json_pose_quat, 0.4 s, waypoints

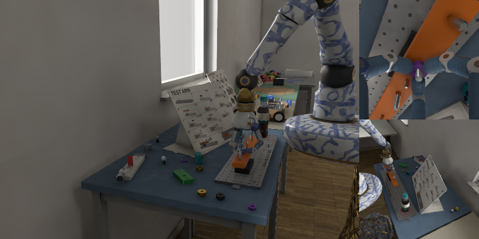R 344 240 83, 1 0 -100, 100 1 1, 16, tips 0 -17 132, 14 7 132, -13 7 131. Base. Camera 154 1239 445, 38 -89 -24, -92 -39 -2
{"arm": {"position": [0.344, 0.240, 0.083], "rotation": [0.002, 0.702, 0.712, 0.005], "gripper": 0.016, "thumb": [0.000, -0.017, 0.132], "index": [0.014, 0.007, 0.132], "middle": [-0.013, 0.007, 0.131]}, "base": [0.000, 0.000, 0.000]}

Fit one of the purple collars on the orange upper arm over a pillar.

{"arm": {"position": [0.344, 0.240, 0.077], "gripper": 0.001, "thumb": [0.000, -0.010, 0.128], "index": [0.005, 0.002, 0.125], "middle": [-0.006, 0.002, 0.126]}}
